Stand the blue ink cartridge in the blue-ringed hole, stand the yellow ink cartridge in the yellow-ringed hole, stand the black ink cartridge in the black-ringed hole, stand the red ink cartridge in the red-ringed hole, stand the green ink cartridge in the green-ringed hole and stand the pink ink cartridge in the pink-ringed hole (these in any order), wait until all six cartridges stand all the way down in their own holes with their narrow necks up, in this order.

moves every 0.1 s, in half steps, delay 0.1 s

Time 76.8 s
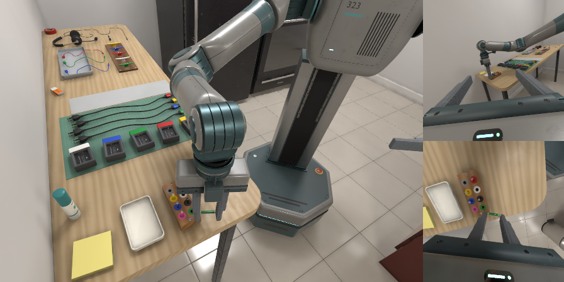C544 R505623316499600499600501499037e487572398 L595576316401507514514508599128e715611360

R525540535501524498500e490514520
R511532517e500516509
R504522506
R503514504501500498500
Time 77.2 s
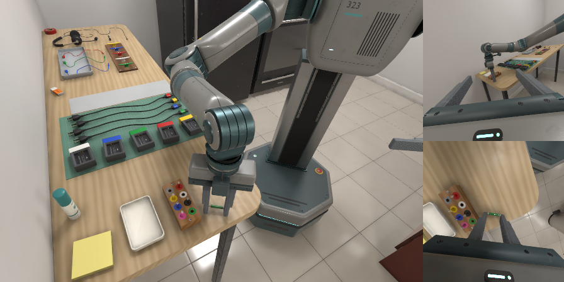C544 R508629320499600500599501489037e485574402 L595576316401507514514508599128e715611360

hold
R502502501
hold
hold
hold
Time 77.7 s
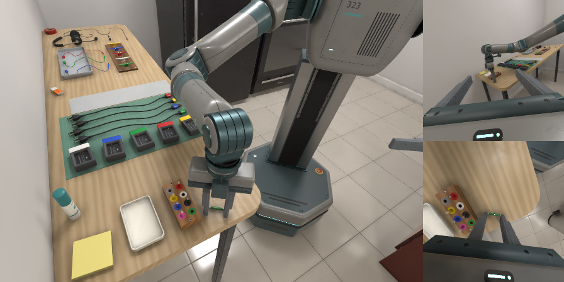C544 R508630320500600500599500489037e485575402 L595576316401507514514508599128e715611360

R501498503500500500510
hold
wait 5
R501494503
R501490503
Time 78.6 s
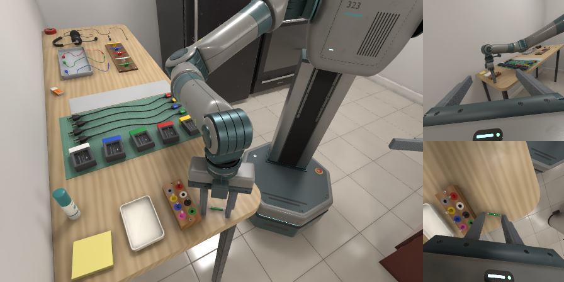C544 R508630321500600500599500489047e485575402 L595576316401507514514508599128e715611360

R500482500
R500478500
R502474501499492497500
R502474501498482495500
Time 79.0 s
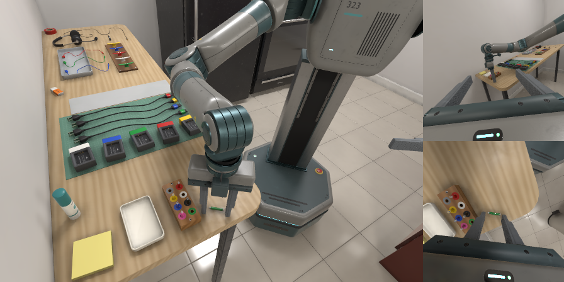C544 R508627320500600500599500489047e485573401 L595576316401507514514508599128e715611360

R501476503498464490500
R501480503496448487500
R503484504492432480500
R503486504489420478500
